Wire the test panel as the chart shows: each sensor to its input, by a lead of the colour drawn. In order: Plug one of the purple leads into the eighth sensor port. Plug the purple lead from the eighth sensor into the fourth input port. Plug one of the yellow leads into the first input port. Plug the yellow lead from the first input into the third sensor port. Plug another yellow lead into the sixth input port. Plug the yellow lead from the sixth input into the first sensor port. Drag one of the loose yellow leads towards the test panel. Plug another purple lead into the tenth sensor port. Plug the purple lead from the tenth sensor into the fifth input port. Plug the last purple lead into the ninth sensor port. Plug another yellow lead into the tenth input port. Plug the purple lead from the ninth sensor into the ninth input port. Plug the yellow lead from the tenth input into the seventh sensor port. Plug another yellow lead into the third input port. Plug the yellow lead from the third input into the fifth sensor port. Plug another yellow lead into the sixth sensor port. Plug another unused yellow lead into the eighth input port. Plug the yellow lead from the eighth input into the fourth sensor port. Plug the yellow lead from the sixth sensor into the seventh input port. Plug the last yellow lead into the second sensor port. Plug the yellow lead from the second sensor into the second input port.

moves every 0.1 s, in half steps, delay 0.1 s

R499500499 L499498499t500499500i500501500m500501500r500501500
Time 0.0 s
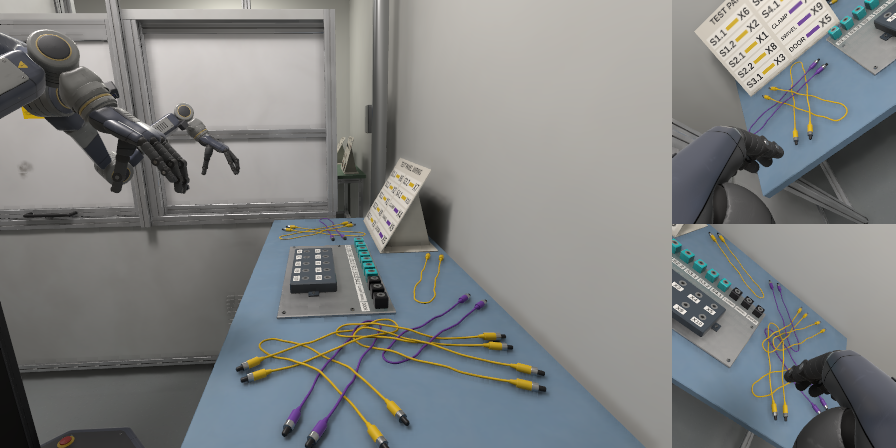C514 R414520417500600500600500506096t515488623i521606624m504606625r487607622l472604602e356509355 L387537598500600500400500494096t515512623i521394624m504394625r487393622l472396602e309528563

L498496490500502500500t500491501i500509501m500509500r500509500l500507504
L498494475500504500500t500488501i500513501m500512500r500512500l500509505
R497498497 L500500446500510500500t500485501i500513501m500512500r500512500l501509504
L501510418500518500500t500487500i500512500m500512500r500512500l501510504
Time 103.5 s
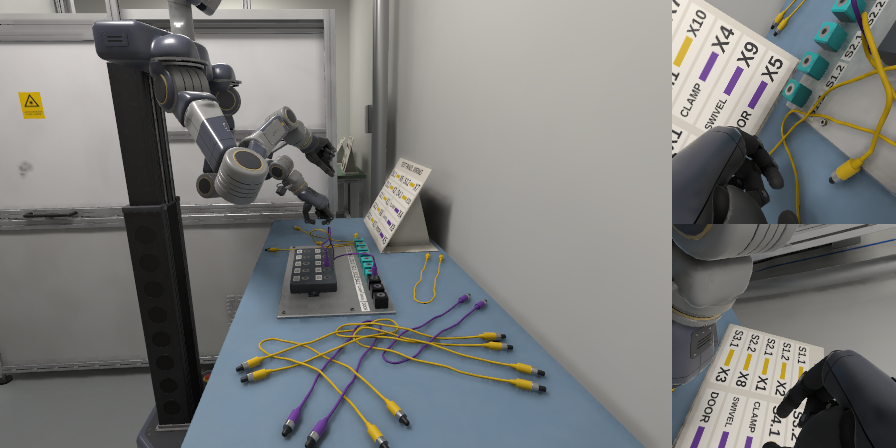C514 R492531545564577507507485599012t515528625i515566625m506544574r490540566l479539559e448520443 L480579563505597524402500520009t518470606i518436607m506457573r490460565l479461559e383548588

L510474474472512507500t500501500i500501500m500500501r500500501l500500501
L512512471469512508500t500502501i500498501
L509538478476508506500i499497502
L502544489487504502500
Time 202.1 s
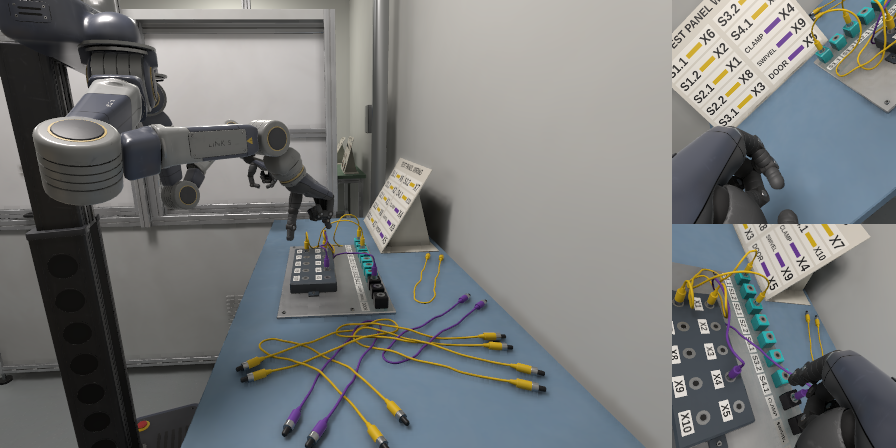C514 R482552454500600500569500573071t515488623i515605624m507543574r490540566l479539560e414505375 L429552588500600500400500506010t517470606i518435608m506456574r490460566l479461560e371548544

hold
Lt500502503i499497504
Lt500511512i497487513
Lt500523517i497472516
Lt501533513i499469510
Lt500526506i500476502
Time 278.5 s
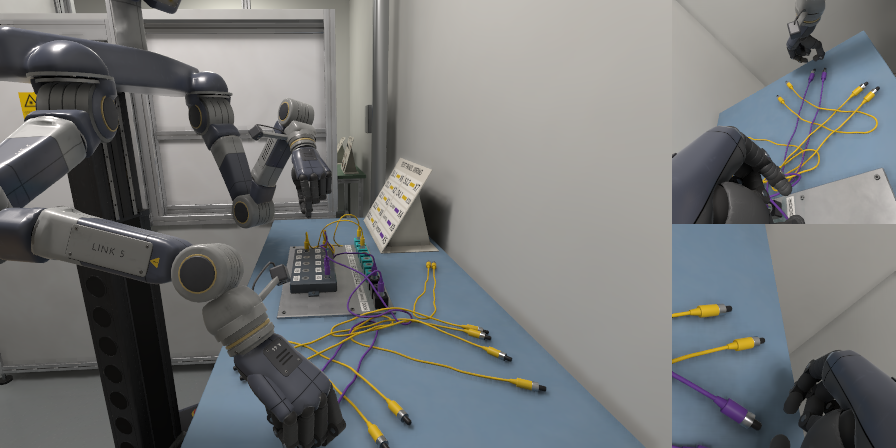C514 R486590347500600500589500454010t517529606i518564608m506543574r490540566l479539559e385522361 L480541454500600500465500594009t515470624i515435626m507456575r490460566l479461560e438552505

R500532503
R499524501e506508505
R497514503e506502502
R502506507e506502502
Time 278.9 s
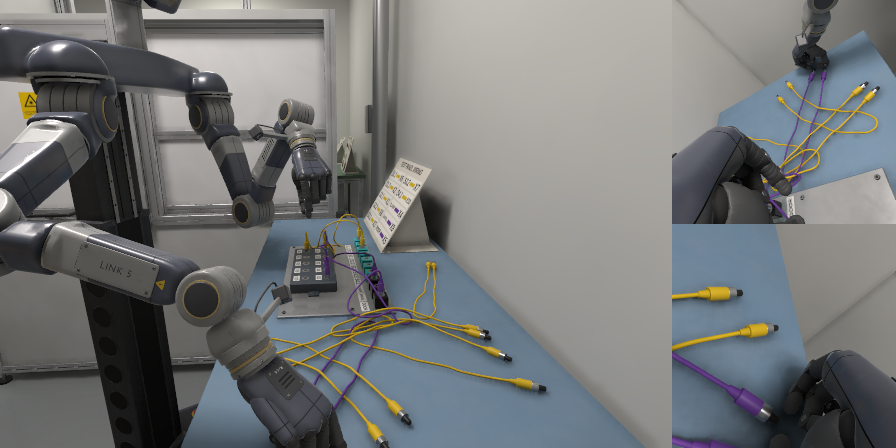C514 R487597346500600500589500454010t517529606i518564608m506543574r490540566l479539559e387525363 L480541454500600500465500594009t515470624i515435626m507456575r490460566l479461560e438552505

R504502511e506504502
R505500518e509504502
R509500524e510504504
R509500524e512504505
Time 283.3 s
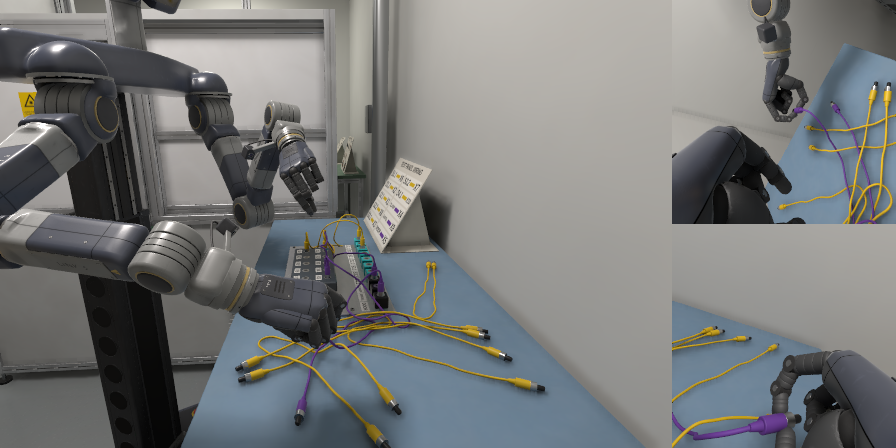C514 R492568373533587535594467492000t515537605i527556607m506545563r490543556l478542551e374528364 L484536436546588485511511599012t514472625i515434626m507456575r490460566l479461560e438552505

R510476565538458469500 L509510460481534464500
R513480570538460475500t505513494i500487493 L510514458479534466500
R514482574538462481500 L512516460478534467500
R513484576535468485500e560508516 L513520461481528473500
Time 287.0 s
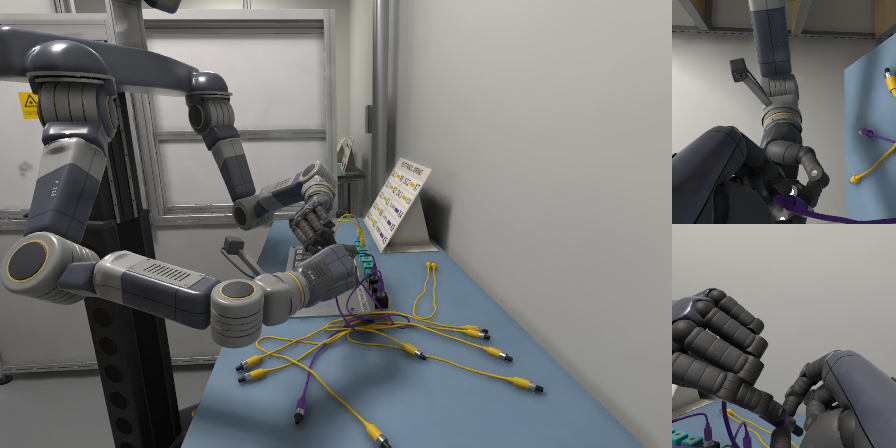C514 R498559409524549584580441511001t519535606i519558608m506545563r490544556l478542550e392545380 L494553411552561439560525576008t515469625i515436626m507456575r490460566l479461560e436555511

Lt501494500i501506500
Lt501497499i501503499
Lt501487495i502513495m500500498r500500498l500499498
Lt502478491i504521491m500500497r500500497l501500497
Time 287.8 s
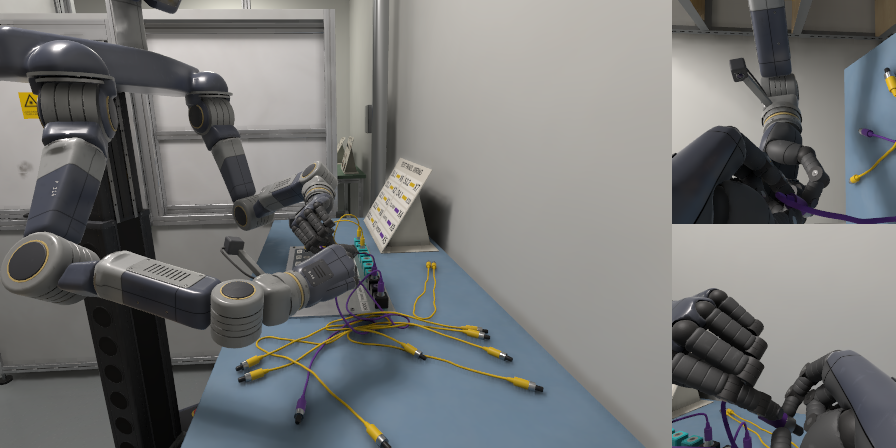C514 R498559409524549584580440511001t518535607i519558607m506545563r490544556l478542550e392545380 L494553411552561440560525576000t514463624i516442625m507456571r490460563l479461556e436555511

Rt501504498i500496498 Lt503486495i503514495m500500497r500500497l500500498
Rt500499500i500501500 Lt502489496i501511496m500500497l500500498
Rt500499500i500502500 Li499512496m500500497r500499497l500499498
Rt500498500i500503500 Lt502488496m500500497l500499498
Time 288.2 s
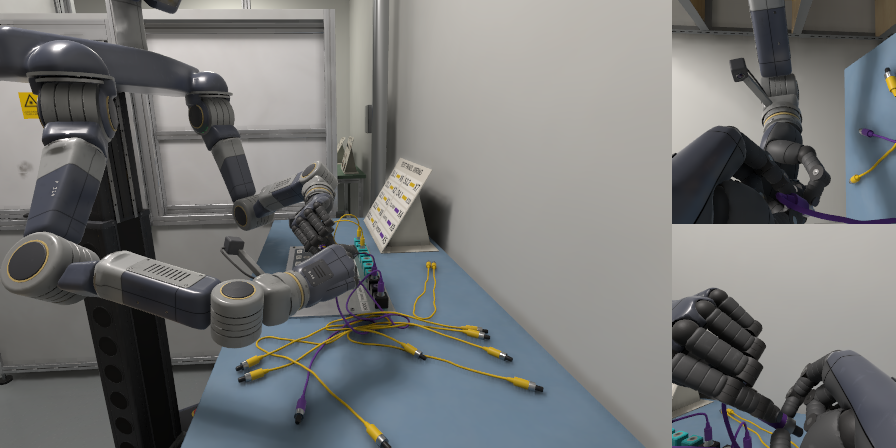C514 R498559409524549584580440511003t518534607i519558607m506545563r490544556l478542550e392545380 L494553411552561439560525576000t515464624i517441626m507456567r490460559l479461554e436555511

Rt500496500i500503500
Rt499494500i499506500m500499504r500498503l501498502 Lm500499497r499499499l500499499
Rt499497500i499504500m500500506r500499503l500498505
Rm500500506r500498506l500499504
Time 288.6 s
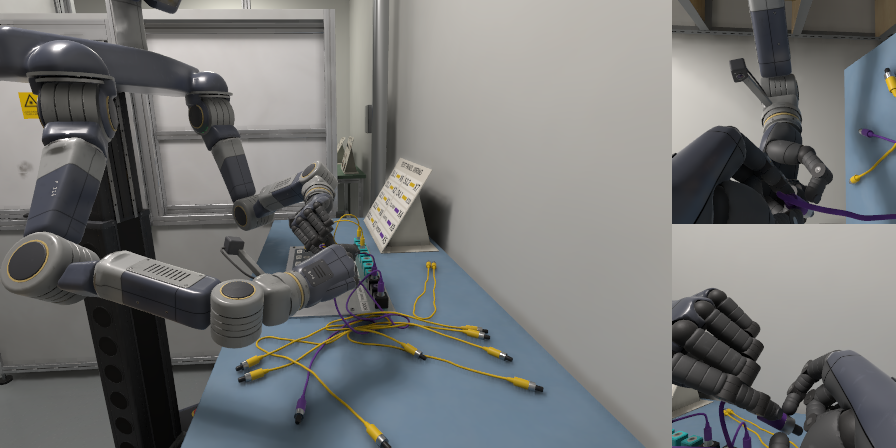C514 R498559409524549584580441511010t518529607i519563608m506545564r490543556l478541551e392545380 L494553411552561439560525576001t515464624i516441626m507455564r490459557l479459552e436555511

Rm500500506r500499504l500499506 Lr500498499l500499499
Rm500499505
R500498494m500499504r500500502l501500504
R500498482r500499504e509488487
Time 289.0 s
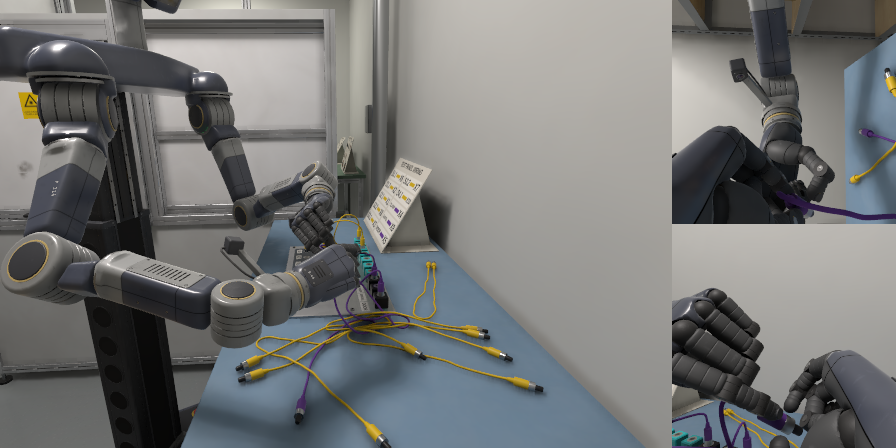C514 R498559409524549584580441511011t517528607i518565608m506544571r490541562l478539557e392545380 L494553411552561439560525576001t515464624i516441626m507455563r490458556l478458551e436555511

R501498463t500501499r500500502e513482482
R500498446497500500500r500500502e519478482
R493502432486506504500t500501500r500500501e501476477 L504496511501496501500
R483506426474514509500e476476470 L510496522504492504500
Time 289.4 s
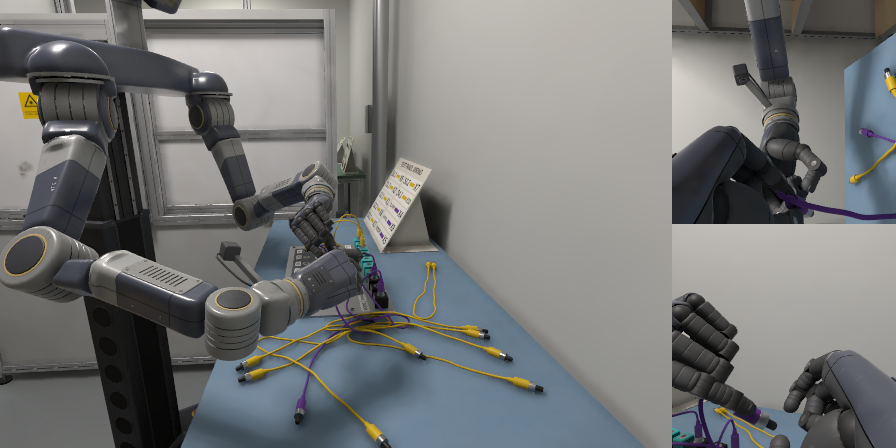C514 R499559401524549584580441512010t517529606i518565608m506543574r490541565l479539560e395542377 L494553411552561439560525576001t515464624i516441626m507455562r490457556l478458550e436555511

R474508429460520515500e451474468 L518496534511480512500
R472510441450526520500e440468465 L525496544517466517500
R474514448446528525500e441458461 L532498552521454524500
R474518451446528527500e452444458 L536502556523448531500
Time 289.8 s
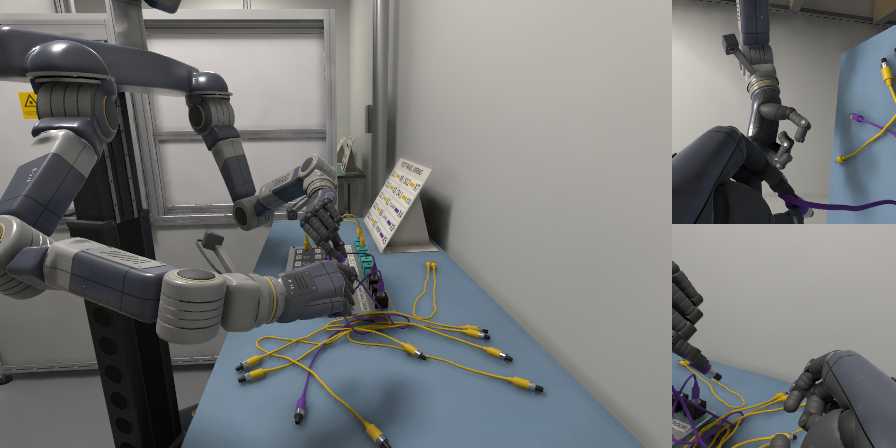C514 R495562385528573562587454514010t517529607i518565608m506543574r490540566l479539560e385536370 L499553418555569453546523586001t515464624i516441626m507455562r490457556l478458550e436555512

R476522455449528530500e469428454 L539504556519444536500t502486496i503514495
R479528457452528533500 L540508557515444537500t501488496i502512496
R481534462457528534500 L540512557512444538500t501486496i502514495
R481538464461526532500 L540516560511446539500t501488497i501512496
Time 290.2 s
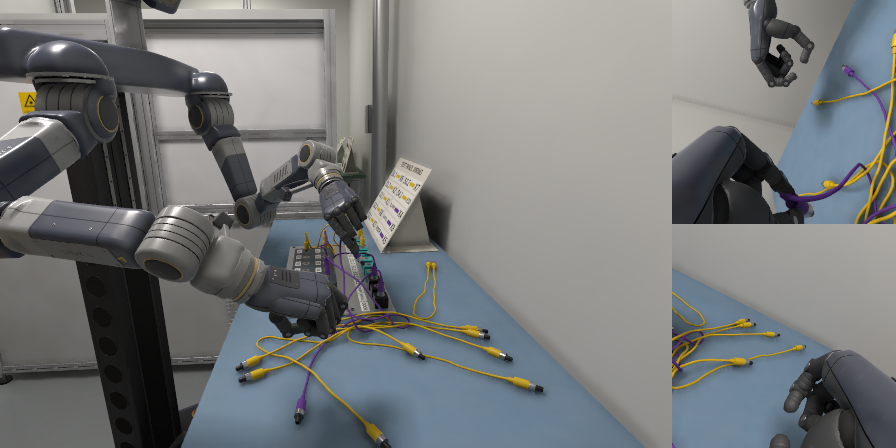C514 R490568374520594529597476509010t517529607i518565608m506543574r490540566l479539560e377521360 L506555429549586482508516598001t516464624i516441626m507455562r490457556l478458550e439553509

R482544468472518523500 L540522560505448539500t501486495i502514495
R487548475482512514500e521490497 L540528560499450537500t501488496i502512496
R489542485491506508500 L536538556499458531500
R494528495 L531544549499466523500
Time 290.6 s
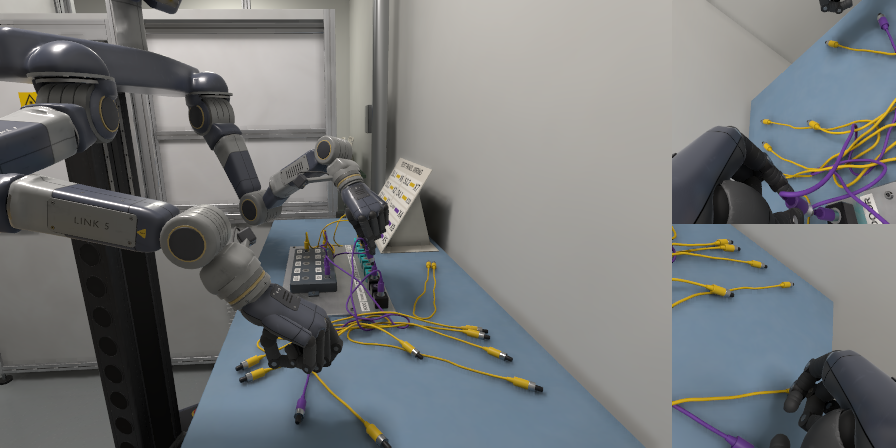C514 R485579364502600501600498495010t517529607i518565608m506543574r490540566l479539560e382511357 L515561444520598503460505591001t516464624i516441626m507455562r490457556l478458550e443550506

R497516500 L522550538498480514500
R497504503 L512550526498492506500
L505538515
L500524506
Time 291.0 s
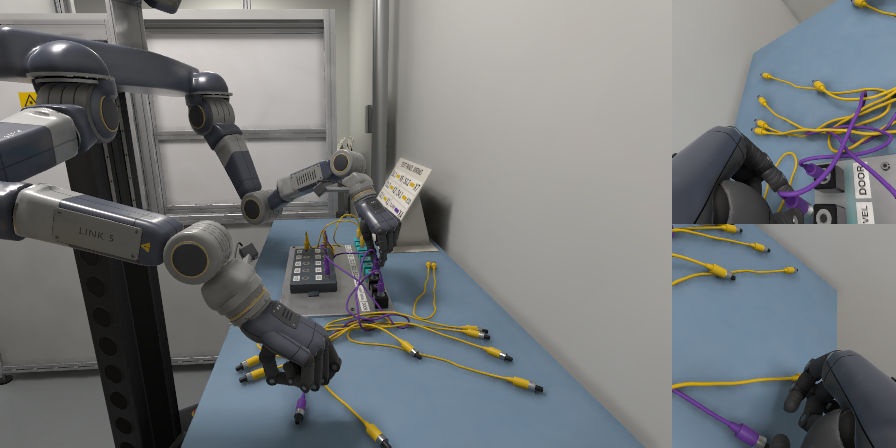C514 R485583363501600500600499495010t517529607i518565608m506543574r490540566l479539560e382513357 L520572452507600504445500583001t516464624i516441626m507455562r490457556l478458550e443551508

L497512503501500499500
L499504501
hold
hold
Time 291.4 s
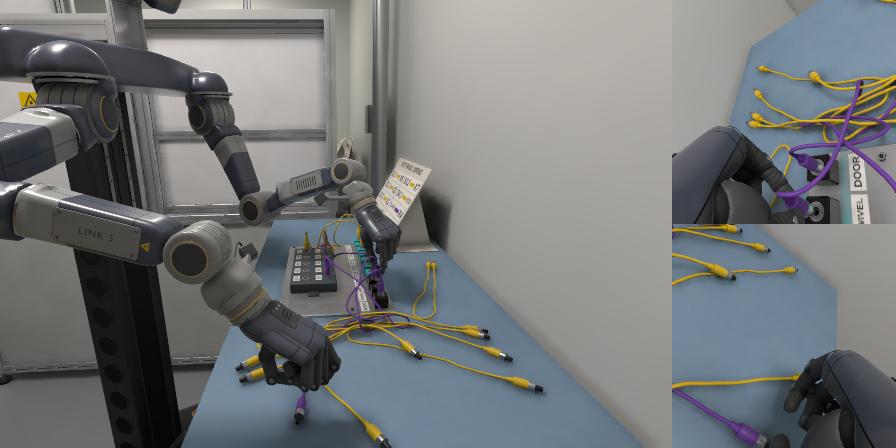C514 R484583363501600500600499495010t517529607i518565608m506543574r490540566l479539560e382513357 L521575453507600505444500583001t516464624i516441626m507455562r490457556l478458550e442552509

hold
hold
hold
hold
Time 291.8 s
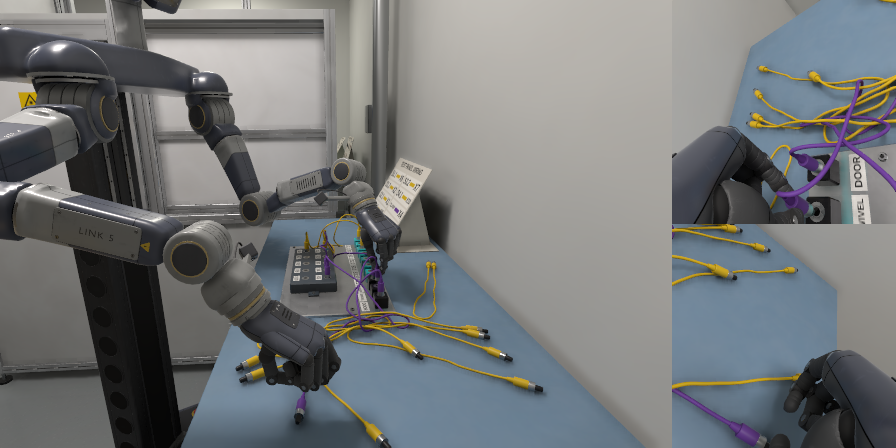C514 R485583363501600500600499495010t517529607i518565608m506543574r490540566l479539560e382513357 L521575453507600505444500583001t516464624i516441626m507455562r490457556l478458550e442552509

R499496501
hold
Lt500489496
R499498504
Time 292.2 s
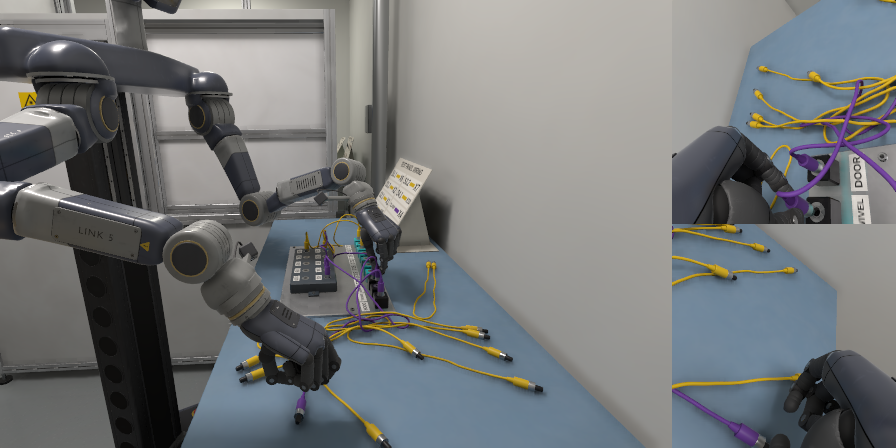C514 R485583363501600500600499495010t517529607i518565608m506543574r490540566l479539560e382513357 L521575453507600505444500583001t516464624i516441626m507455562r490457556l478458550e442552509

L499498504496500502500
L499498507488500508500
L501498508484500512500
L502500510484500512500
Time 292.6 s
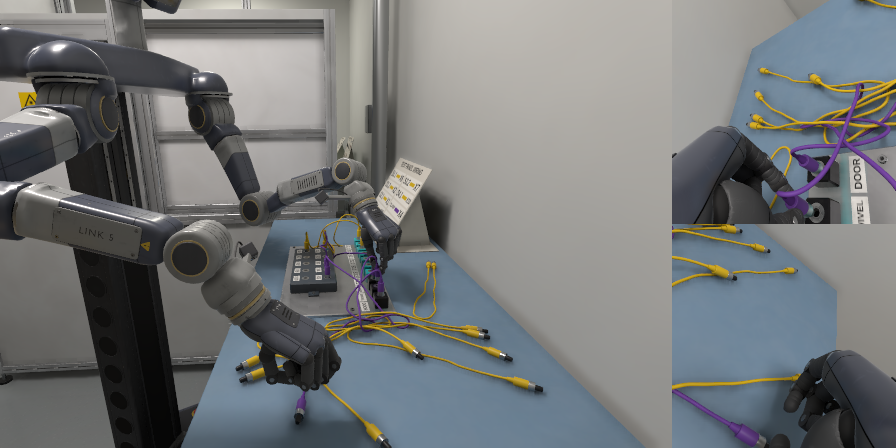C514 R485583363501600500600499495010t517529607i518565608m506543574r490540566l479539560e382513357 L521575453505600501444502583001t515464624i516441626m507455562r490457556l478458550e442552509

L502500507488500508500
L499500504
L497502503499500501500
L497504503
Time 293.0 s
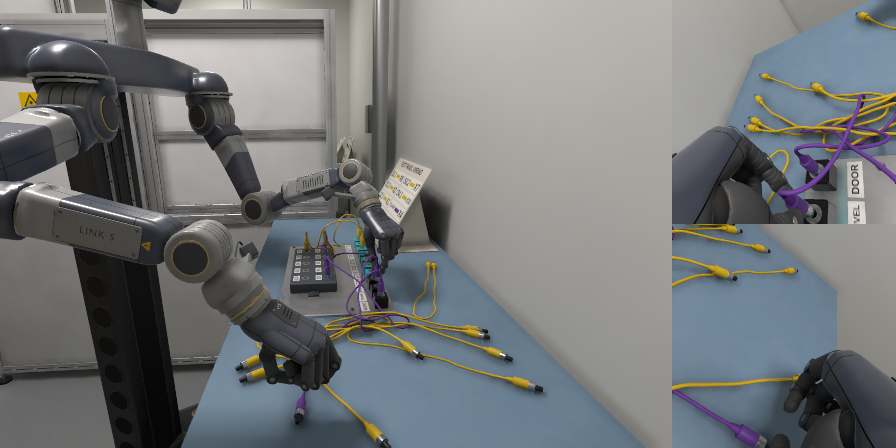C514 R485583363501600500600499495010t517529607i518565608m506543574r490540566l479539560e382513357 L521576454499600492444506583001t515464624i516441626m507455562r490457556l478458550e443551510

L500504503
L500506503
L500506503
L497504503
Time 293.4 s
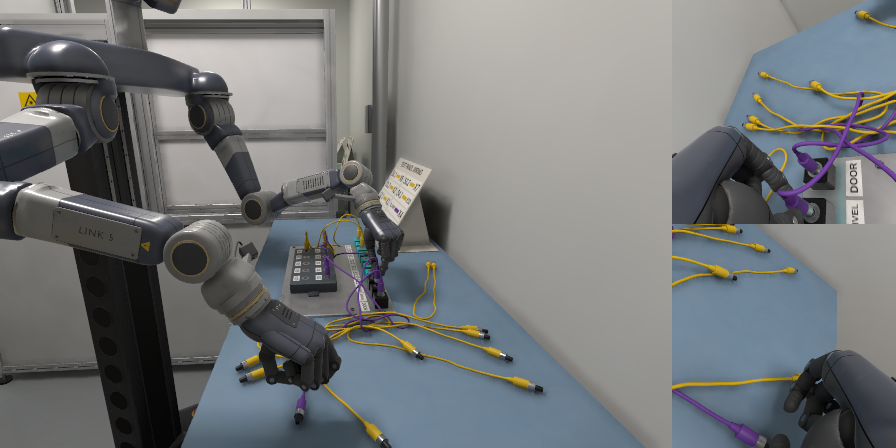C514 R485583363501600500600499495010t517529607i518565608m506543574r490540566l479539560e382513357 L521577454498600492444505583001t515464624i516441626m507455562r490457556l478458550e443552510

hold
Lt501487496i503514495
Lt501484495i503517493
Lt501482494i503520492
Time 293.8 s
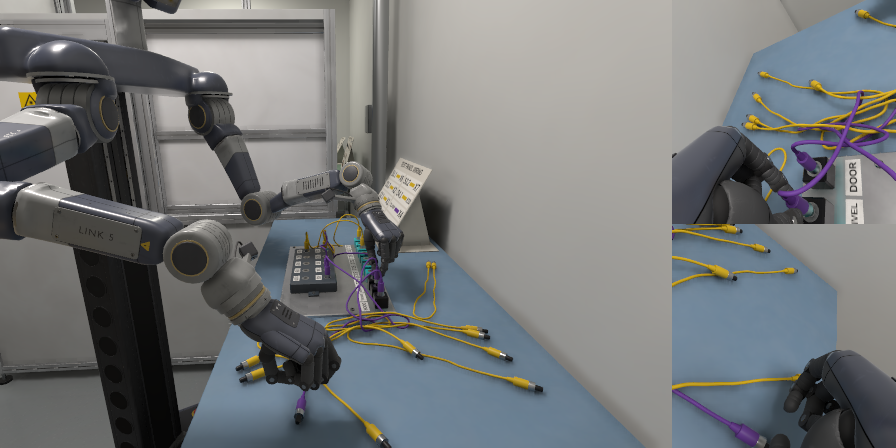C514 R485583363501600500600499495010t517529607i518565608m506543574r490540566l479539560e382513357 L521577454498600492444505583000t515464624i516442626m507455562r490457556l478458550e443552510

Lt502479492i504521491
L499504501t503477490i505523489
L500508503t503476490i505524489
L500512503
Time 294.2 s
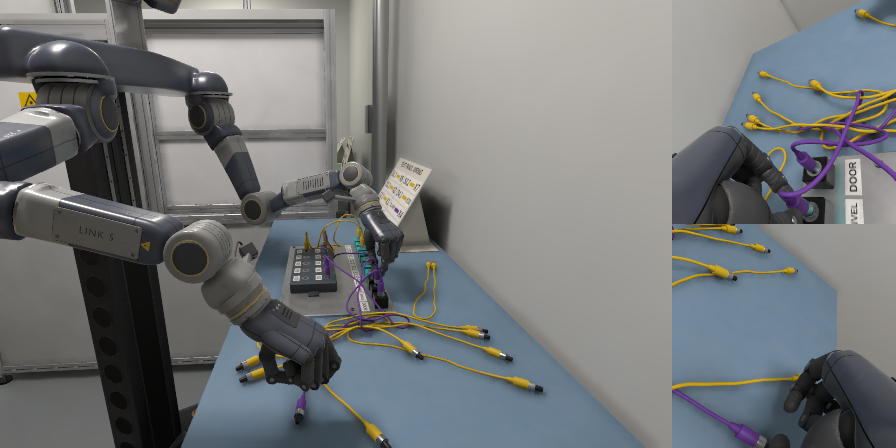C514 R485583363501600500600499495010t517529607i518565608m506543574r490540566l479539560e382513357 L521578454498600492444505583000t515463624i516443625m507455562r490457556l478458550e443552510

L499508501t503481492i503517492
Lt501503502i499495503m500502509r500502507l501502507
Lt500501502i499498503m499502512r500503510l501503509
Lt500499501i499500501
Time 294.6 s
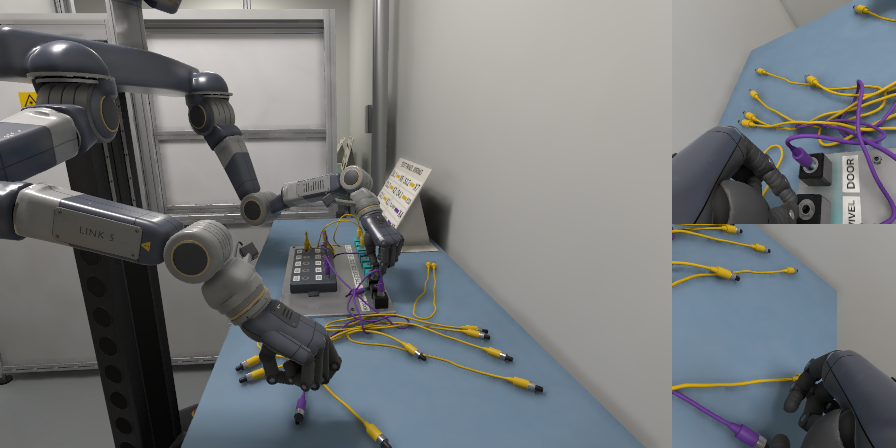C514 R485583363501600500600499495010t517529607i518565608m506543574r490540566l479539560e382513357 L521580454498600493444505583000t515457623i518448623m507455563r490457556l478458551e442552511

Lt501497499i501505498
Lt502486495i503515494m500499499r500499499l500500499
Lm501500497r500500497l501500497
Lt500495499i500505499r500500498l501500498
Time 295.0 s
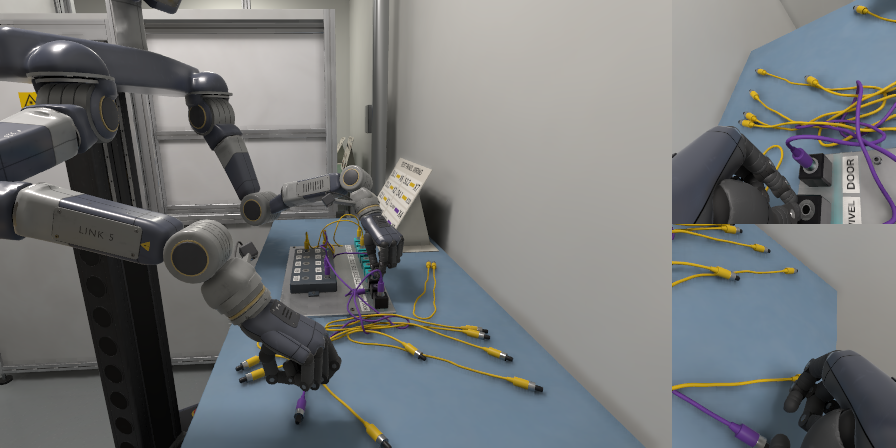C514 R485583363501600500600499495010t517529607i518565608m506543574r490540566l479539560e382513357 L521580454498600492444505583000t515458624i517448625m506457574r490460565l479461559e442552511

L493488502t501498499i500502499r500500499
L485472502500502500500t500506500i499495500m500500501r500500501l500500501
L463450502503506500500t500513500i498488500m499500503r500500502l500500502
L439426502504512498500t500514500i498486500
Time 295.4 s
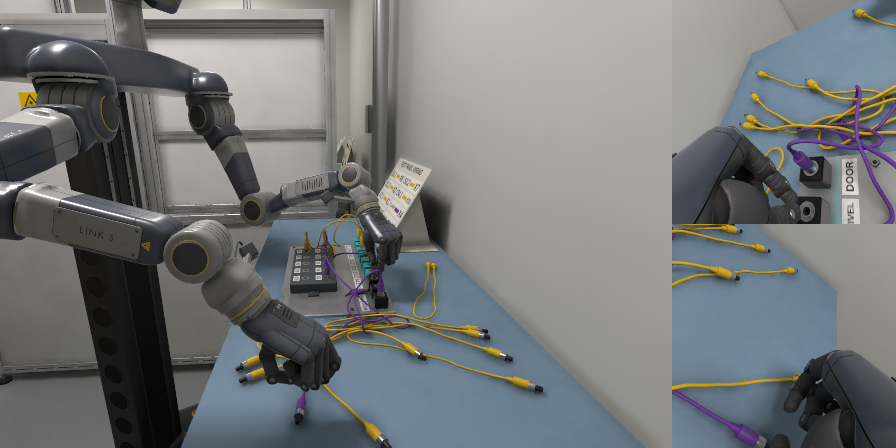C514 R485583363501600500600499495010t517529607i518565608m506543574r490540566l479539560e382513357 L520578454498600492444505583000t515459624i517447626m507457571r490460563l479461557e442552511

L419410501504516498500i499490500r500500502
L406402500506520500500l500500501
L402406502506520500500
L404416500506518500500
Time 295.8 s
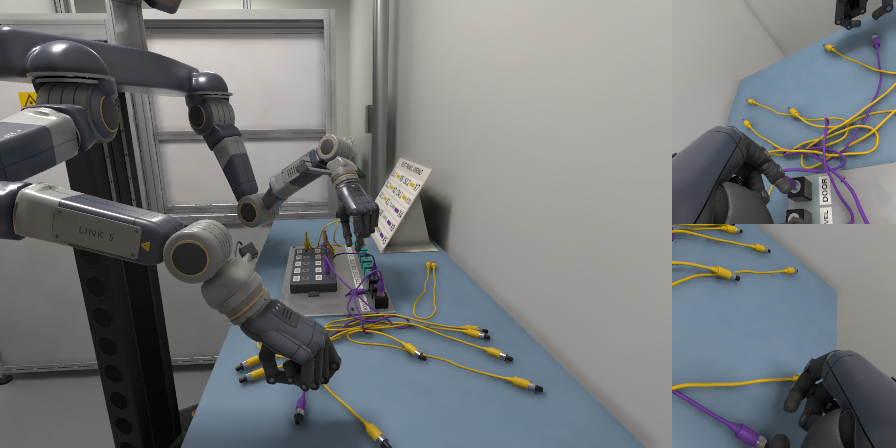C514 R484583363501600500600499495010t517529607i518565608m506543574r490540566l479539560e382513357 L504559454499600496454503589013t515473624i516433625m506457574r490460566l479461559e440553510

L414430501506514500500
L426446502504510501500
L444466503
L460482502501502501500
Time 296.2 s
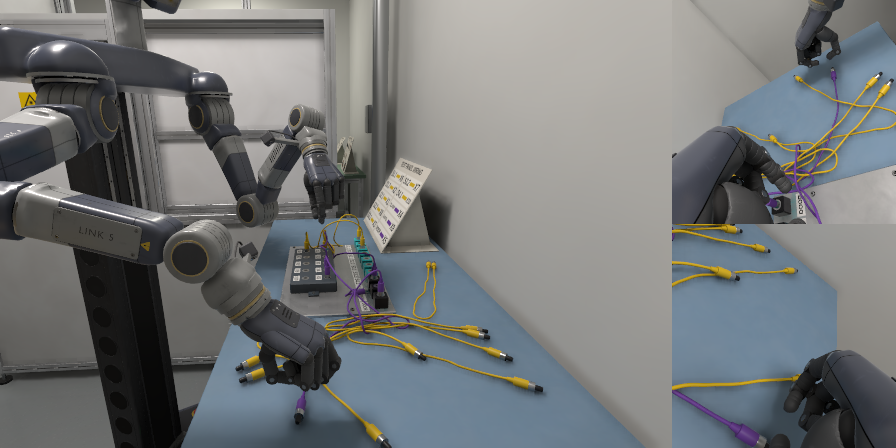C514 R485583363501600500600499495010t517529607i518565608m506543574r490540566l479539560e382513357 L487544454501600499463501593014t515473624i516433625m506457574r490460566l479461560e440552507

L477492501
hold
L497498503
hold
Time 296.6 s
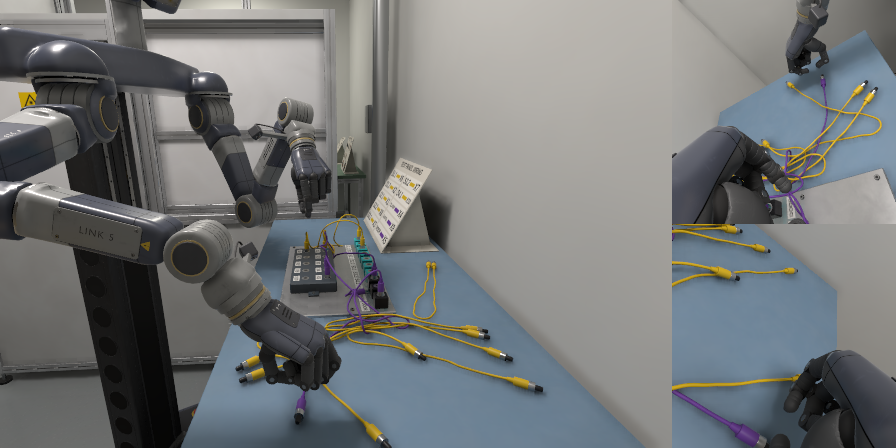C514 R485583363501600500600499495010t517529607i518565608m506543574r490540566l479539560e382513357 L480541454500600500465500594014t515473624i516433625m506457574r490460566l479461560e440552507

hold
R501488508t501501499i500499499
R503472518500498500500t501506498i501494498m500500498r500500498l500500498
R508462545497486500500t500501500i500499500m500501500r499500500l500500499
R516460576494472500500t500506498i500495498m500500498r500500499l500500498e527476494
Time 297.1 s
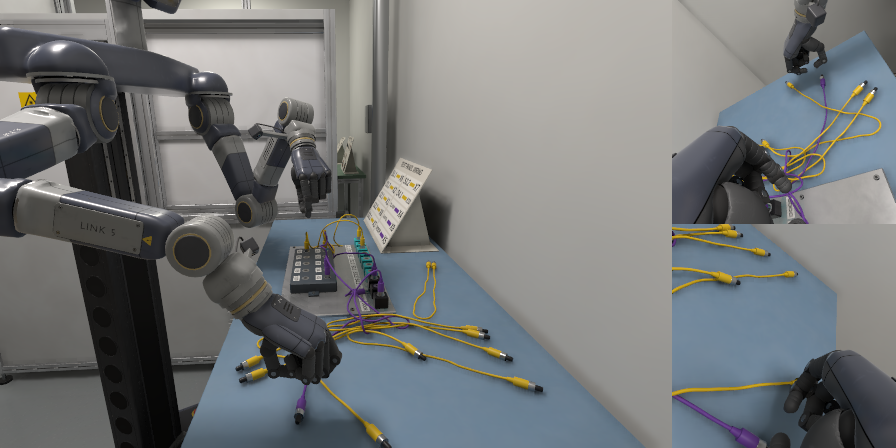C514 R485581365501600500600499496007t518531606i518563607m506543574r490540565l479539559e383512357 L480541454500600500465500594014t515473624i516433625m506457574r490460566l479461560e440552507

R519466599493458499500t500499501i500500501m500500501r500500501l500500501e540480498
R521474609491448498500t500502499i500496499m500499500r501500500l501500500e551486503
R522480611490444496500t500497501i500501501m500500502r500500501l500500501e554490505
R521486609490442496500t500498501i500501501e560496510
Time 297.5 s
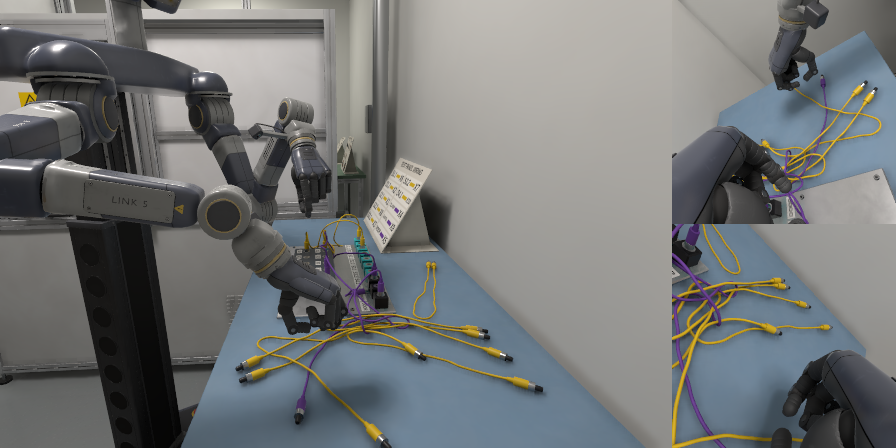C514 R489574384502600495597499525003t518534605i518561607m506543573r490540565l479539559e390507356 L480541454500600500465500594014t515473624i516433625m506457574r490460566l479461560e440552507

R521492606491442495500e563502516
R521496609491442495500e566506521
R521498609493442493500e567512527
R519500608494442492500e567516533
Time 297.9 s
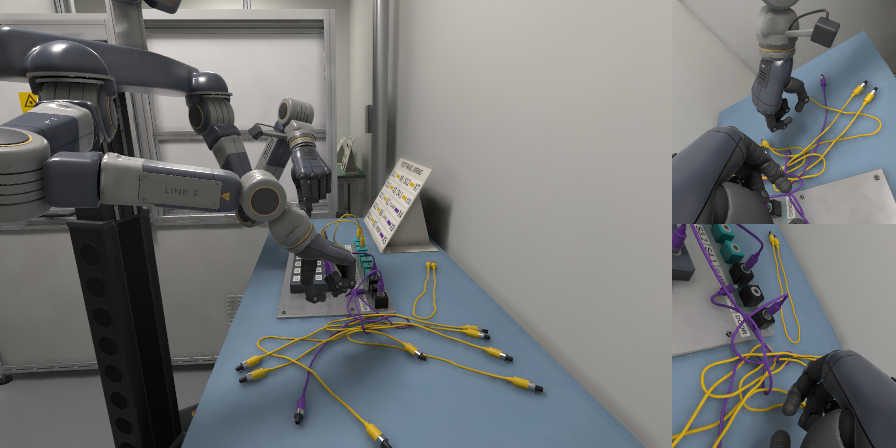C514 R495572407509599489576500565006t518532606i518562607m506543574r490540566l478539559e404507359 L480541454500600500465500594014t515473624i516433625m506457574r490460566l479461560e440552507

R519504608494442492500e569520540
R521506606497444492500e571522547
R521512604497448492500e568522552
R520516601497452492500e567522560
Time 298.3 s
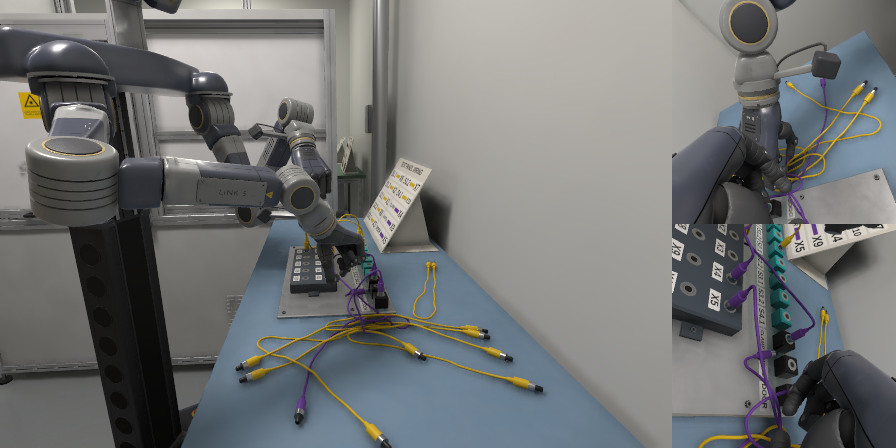C514 R499572428518598491546500589006t518532606i518562607m506543574r490540566l478539559e419511368 L480541454500600500465500594014t515473624i516433625m506457574r490460566l479461560e440552507

R515522591498460493500e556522558
R513526573500474494500
R509528550500488497500
R503524527
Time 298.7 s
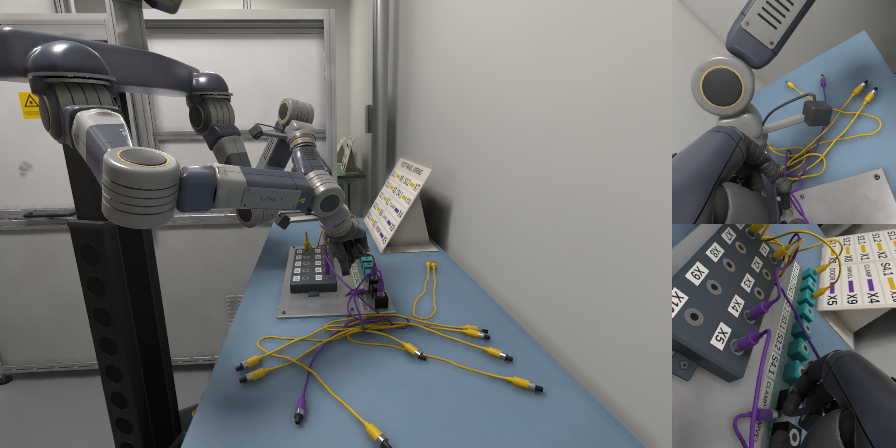C514 R504578451525597496513501599006t518532606i518562607m506543574r490540566l478539559e431515380 L480541454500600500465500594014t515473624i516433625m506457574r490460566l479461560e440552506

R499516510
hold
R499500501
hold
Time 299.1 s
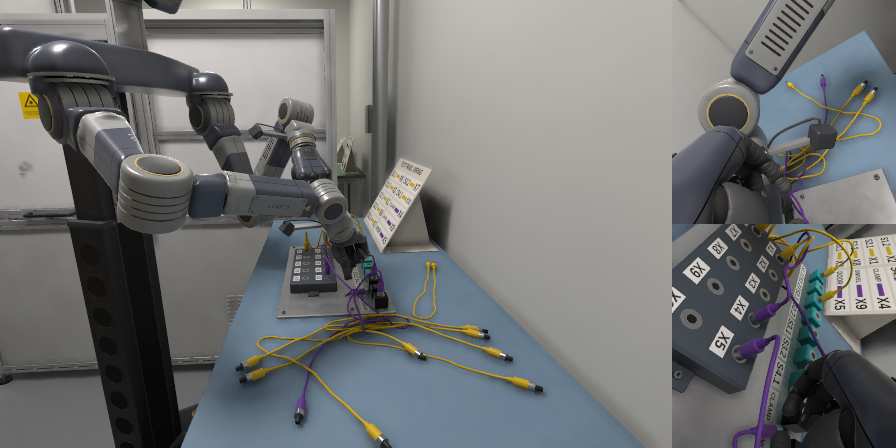C514 R505582454526597497511500599006t518532606i518562607m506543574r490540566l478539559e433517383 L480541454500600500465500594014t515473624i516433625m506457574r490460566l479461560e440552506

hold
R500506500
R501516499
R500528500
R497540500
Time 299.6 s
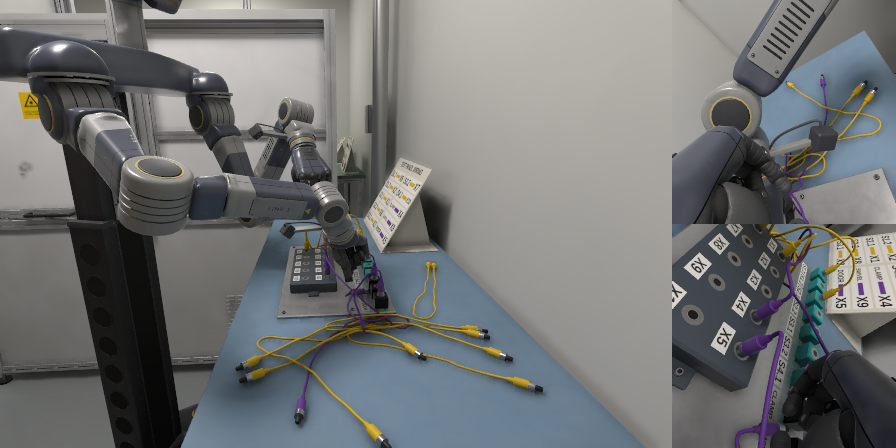C514 R506583454526597497511500599006t518532606i518562607m506543574r490540566l478539559e432519383 L480541454500600500465500594014t515473624i516433625m506457574r490460566l479461560e440552506

R497542500e499518513
R499536501
R499526501
R496520502
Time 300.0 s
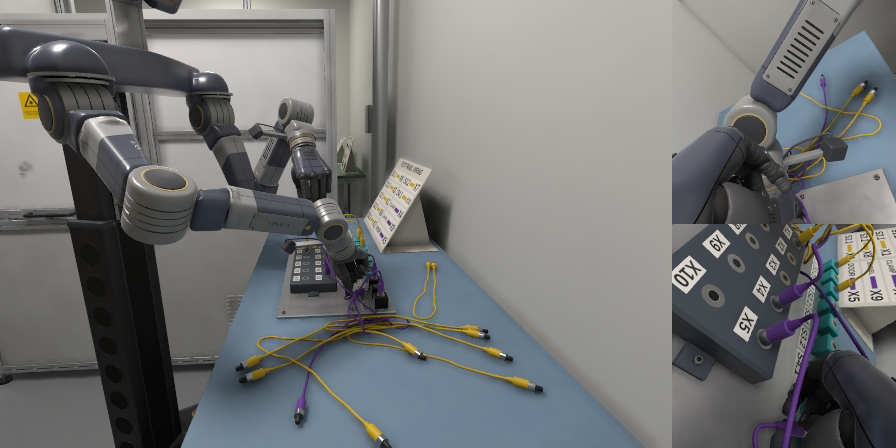C514 R506592454526597497511500599006t518532606i518562607m506543574r490540566l478539559e432523386 L480541454500600500465500594014t515473624i516433625m506457574r490460566l479461560e440552507

R499510501
R499504501
Rt499500500
R497504500500498500500t500505500i500496501
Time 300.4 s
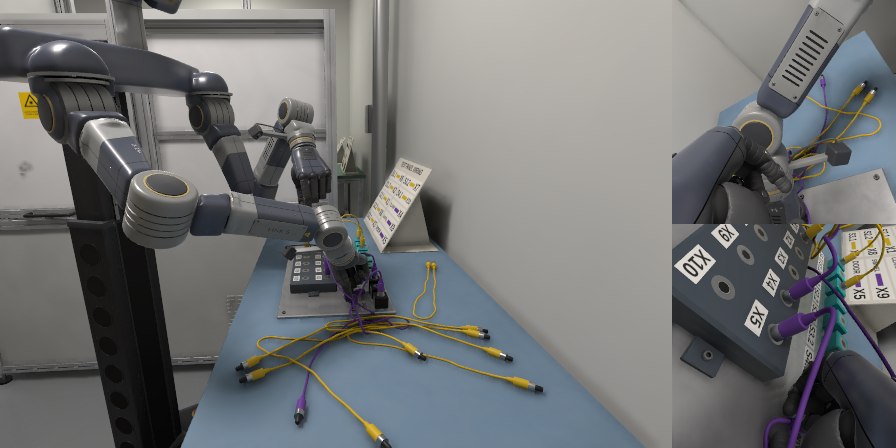C514 R506595454526597497511500599006t518532606i518561607m506543574r490540566l478539559e432524387 L480541454500600500465500594014t515473624i516433625m506457574r490460566l479461560e440552507

L499500501
Ri500496501
Ri500501501
hold
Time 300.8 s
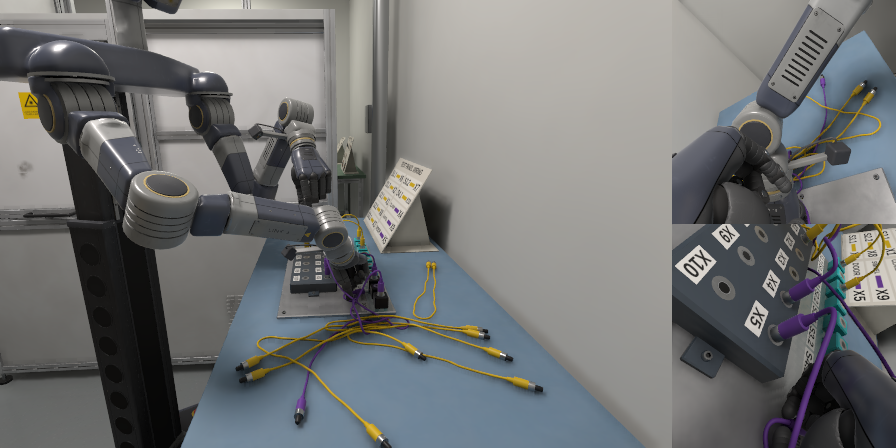C514 R506595455526596497510500599000t518536606i518558607m506543574r490540566l478539559e432525387 L480541454500600500465500594014t515473624i516433625m506457574r490460566l479461560e440552507

Rt500502500
Rt500502500
Rt500502500
Rt500503500
Rt500503500
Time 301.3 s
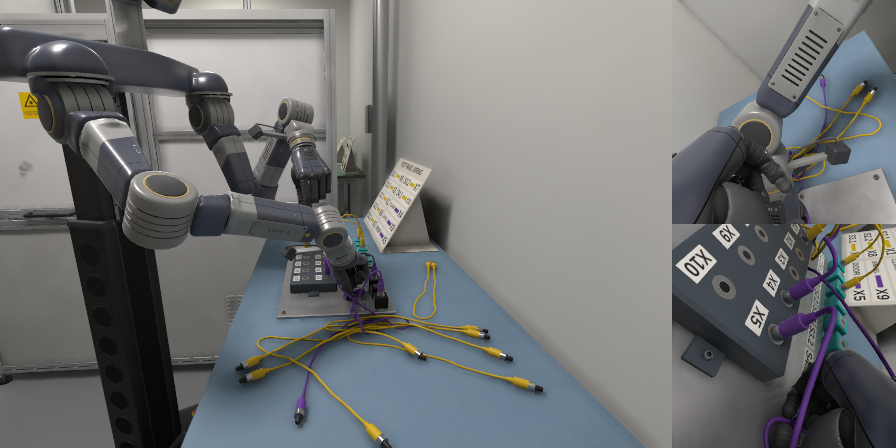C514 R506595454526596497511500599000t518538606i518559607m506543574r490540566l478539559e432525387 L480541454500600500465500594014t515473624i516433625m506457574r490460566l479461560e440552507

Rt500503500
Rt500503500
Rt500503500
Rt500503500
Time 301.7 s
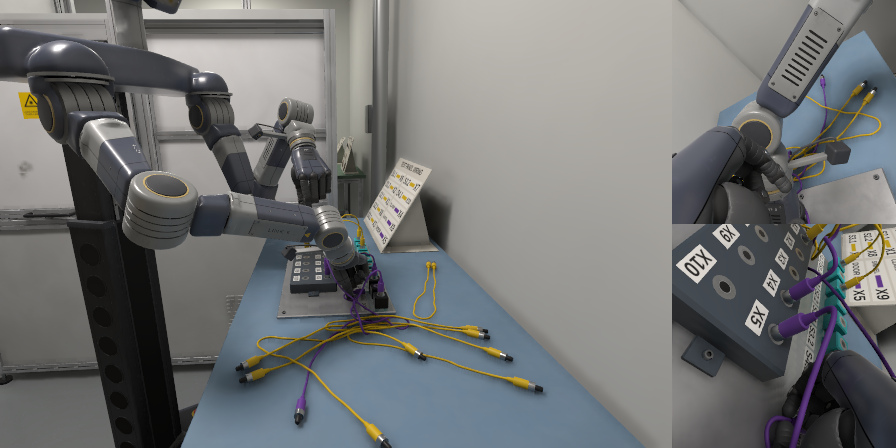C514 R506595454526597497511500599000t517541606i518560607m506543574r490540566l478539559e432525387 L480541454500600500465500594014t515473624i516433625m506457574r490460566l479461560e440552507

Rt501503500
Rt501503500
Rt501503500
Rt500504500
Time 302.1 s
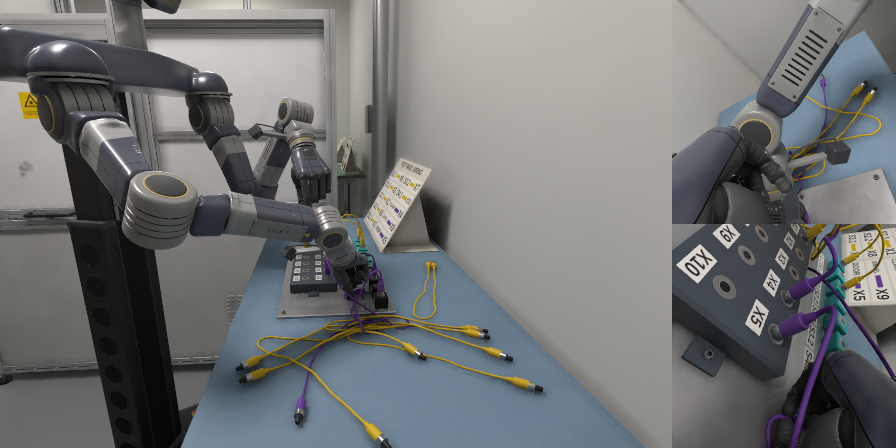C514 R506595454526596497511500599000t517543607i518560607m506543574r490540566l478539559e432525387 L480541454500600500465500594014t515473624i516433625m506457574r490460566l479461560e440552507

hold
R499504501t501502498i500497499m500500499
Rt502505496i501494497m500500497r500500497l501500498
Rt502507495i501492497
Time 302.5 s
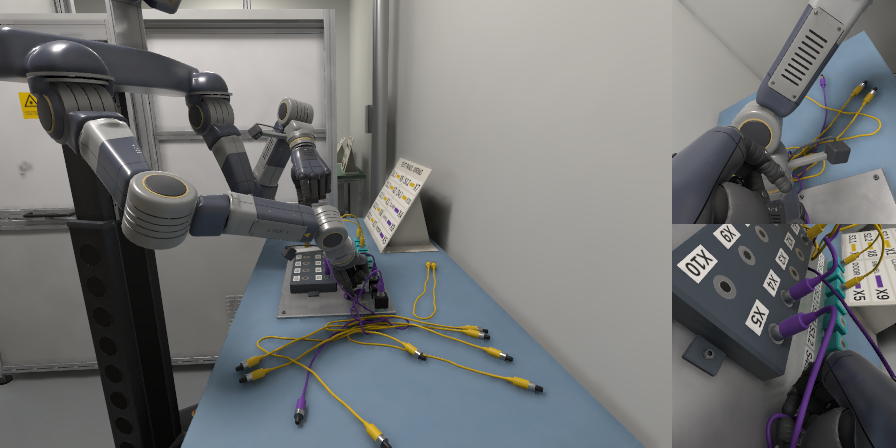C514 R506595454526597497510500599000t517544607i518560607m506543574r490540566l478539559e432525387 L480541454500600500465500594014t515473624i516433625m506457574r490460566l479461560e440552507

Rm500500497r500500497l501501497
Rm500500497r500500497
Rm500500497l500500498
Rm500500497r500500497l500500498
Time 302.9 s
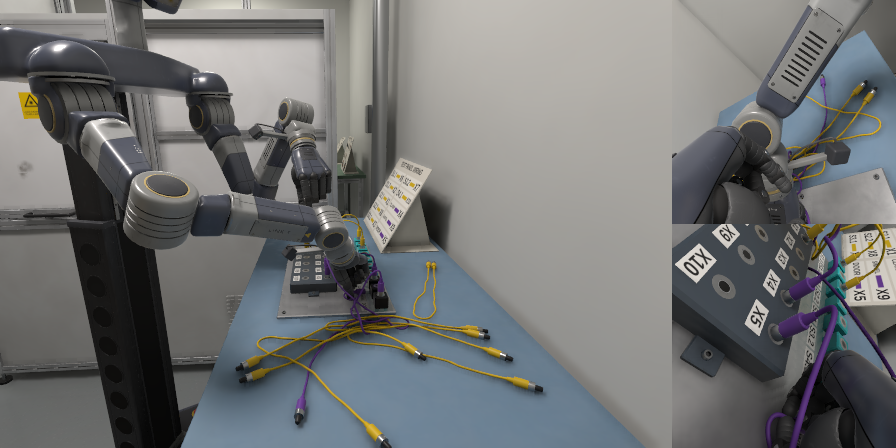C514 R506595454526597497510500599000t518545606i518559607m506544570r490540562l479540556e432525387 L480541454500600500465500594014t515473624i516433625m506457574r490460566l479461560e440552507

R496502496m500500497l500500498
R491498486m500500497r500501497l500501498
R485494478m500500497l500501498
R484490475m500500497r500501498l500501498
